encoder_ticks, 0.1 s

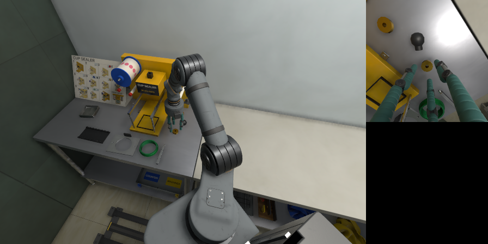R joints 44 -37 47 98 -10 41 -153, 570 -151 55, 0 0 -100, -70 -72 0, 54. Torso joints 774. Base. Head -31 48. Camera 7 129 806, 57 -34 -75, -51 -86 0
2544,1623,2585,3159,1933,2510,310,54,774,0,0,2048,1699,2599

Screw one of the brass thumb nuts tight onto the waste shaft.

2571,1585,2611,3138,1925,2507,330,54,776,0,0,2048,1699,2599
